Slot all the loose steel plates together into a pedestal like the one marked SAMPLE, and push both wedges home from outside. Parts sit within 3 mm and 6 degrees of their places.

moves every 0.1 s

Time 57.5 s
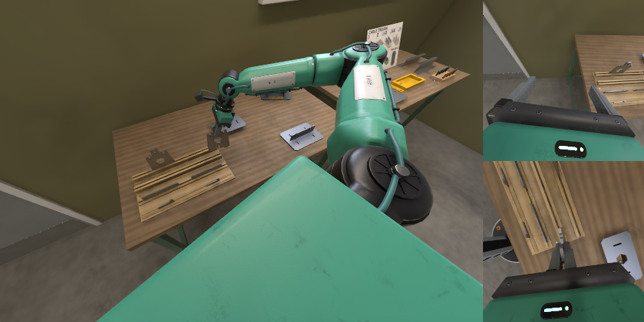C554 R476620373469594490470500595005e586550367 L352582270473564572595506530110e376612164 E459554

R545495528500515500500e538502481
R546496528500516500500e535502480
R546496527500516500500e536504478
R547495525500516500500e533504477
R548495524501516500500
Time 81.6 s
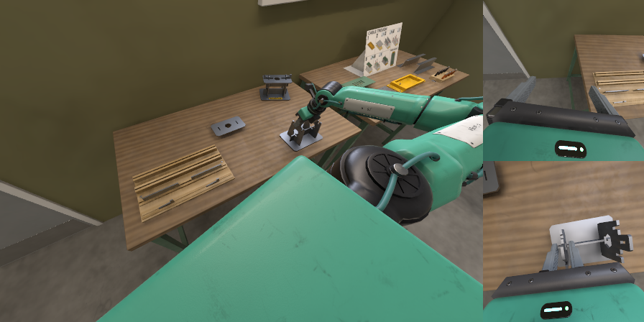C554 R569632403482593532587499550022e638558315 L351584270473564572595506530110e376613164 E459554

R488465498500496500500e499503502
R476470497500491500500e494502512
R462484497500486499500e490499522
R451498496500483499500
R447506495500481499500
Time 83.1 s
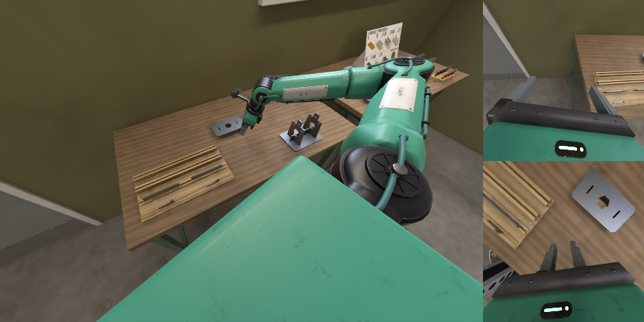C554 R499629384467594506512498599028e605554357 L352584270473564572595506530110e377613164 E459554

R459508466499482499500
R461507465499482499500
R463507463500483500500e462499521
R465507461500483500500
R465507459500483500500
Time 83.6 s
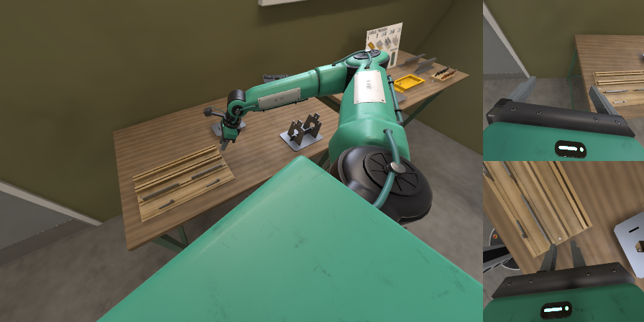C554 R478634365468595494478499598028e585554368 L352584270473564572595506530110e377613164 E459554

R466507459500483500500
R467508461500484500500
R472513467499486500500e458504511
R478517474499489500500e463506508 Le500500501
R487515485500494500500
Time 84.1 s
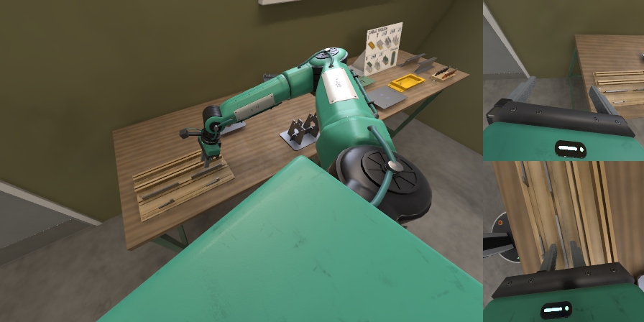C554 R462639347472595485454500589028e563556374 L352583270473564572595505530110e377612164 E459554

R496512492500497500500
R501507497
hold
hold
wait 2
R501499500
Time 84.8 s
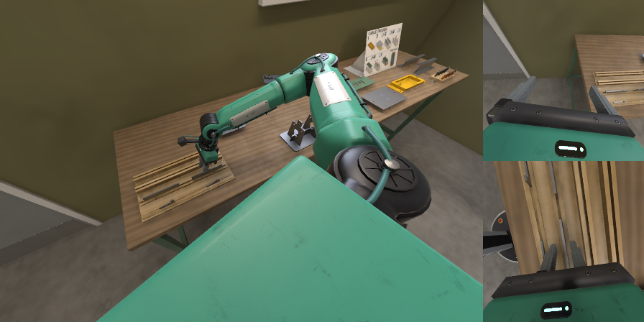C554 R460644344473595484450500587028e561559375 L352584270473564572595505530110e377613164 E459554

R502499500
R502500500
hold
hold
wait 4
R500504499
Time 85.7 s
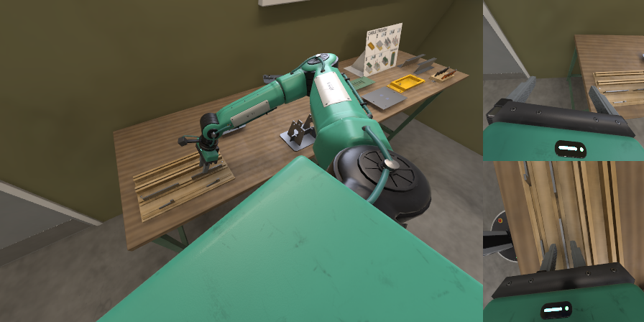C554 R460644344473595484450500587028e561559374 L352584270473564572595506530110e377613164 E459554

R499509498501500500500
R499515499
R500518499
R501516499
R501511500
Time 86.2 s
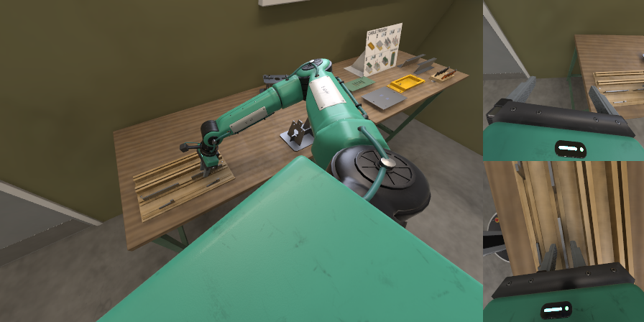C554 R460652344473595485450500586028e559563374 L352584270473564572595505530110e377613164 E459554

hold
R501501499
R500499499500500500472
hold
R501499500
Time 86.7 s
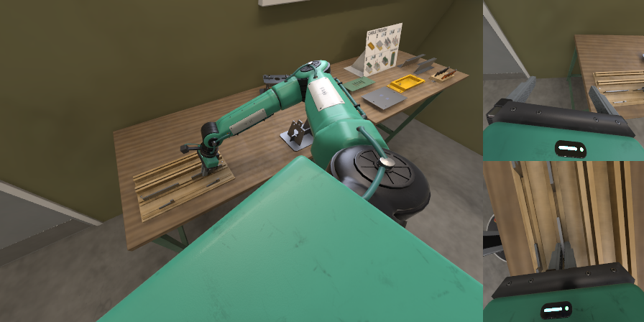C554 R460654344473595485450500587004e558564374 L352584270473564572595506530110e377613164 E459554

hold
R501499499
R501496499
R501491499
R501484499
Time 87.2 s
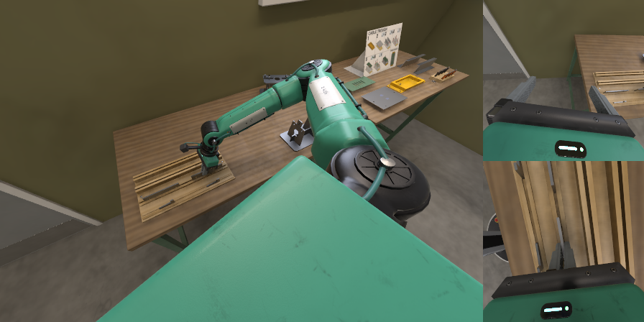C554 R460651344473595485450500587004e559563374 L352584270473564572595505530110e377613164 E459554

R501480499
R501482500e502488501
R501487500e499493500
Re498498500
R501498499
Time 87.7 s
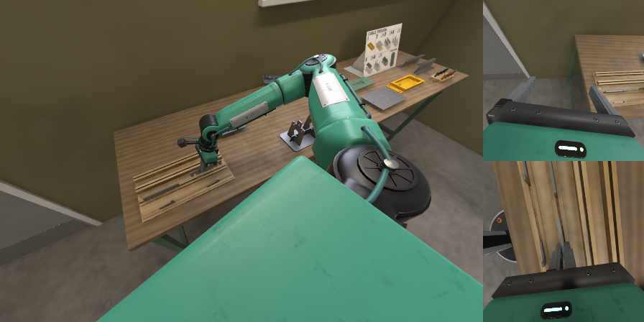C554 R460645344473595485450500587004e560559375 L352584270473564572595505530110e377613164 E459554

hold
hold
R505498504500504500500
R510496510500508500500
R518494518500514500500
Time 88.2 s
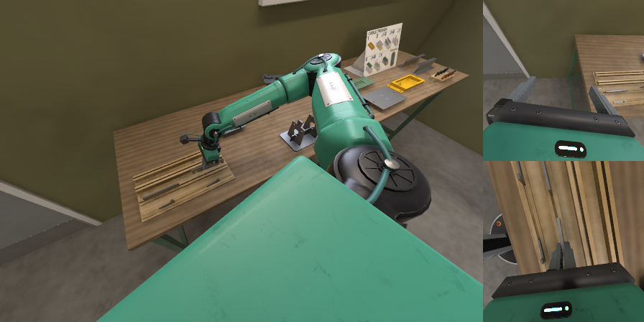C554 R462644347472595487457500590004e563559374 L352584270474564572595505530110e377613164 E459554

R524492525500519500500
R529491530500522500500
R530491532500524500500e536495490
R530491533500525500500e535494489
R530490532500525500500e531496488
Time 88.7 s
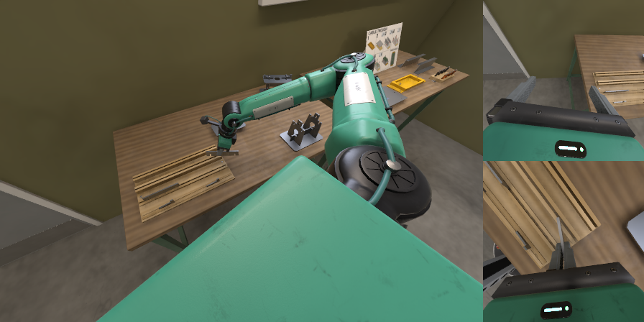C554 R477640364469595500500500600004e582557369 L352584270473564572595506530110e377613164 E459554

R531490532500525500500e531497487
R531491531500525500500e528497487
R532491530501525500500e526497487
R532491529501524500500e523497487
R532491527500524500500e521499487
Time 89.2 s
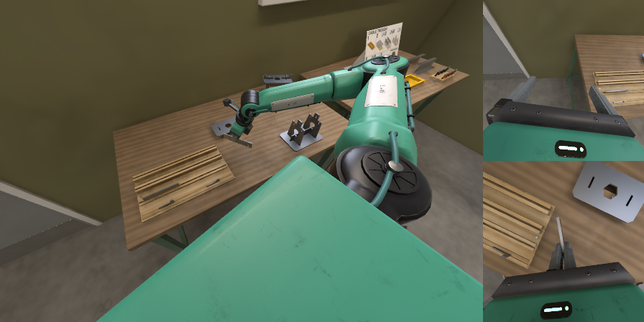C554 R494635382472595515546500589004e598555361 L352584270474564572595506530110e377613164 E459554

R532490526500525500500e519498488
R533491524500525500500
R534491523500524500500
R535490522500524500500
R534490520500525500500
